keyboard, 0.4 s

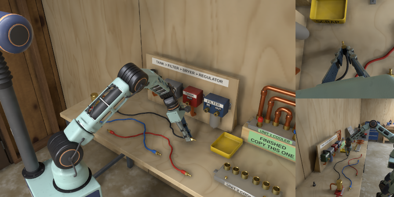R 170 950 1160, 40 90 -16, -37 0 -93, 16. Base. Camera 992, -2 52 85, 100 4 0

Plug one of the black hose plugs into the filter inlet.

> a5 r58 s9 q20 x16
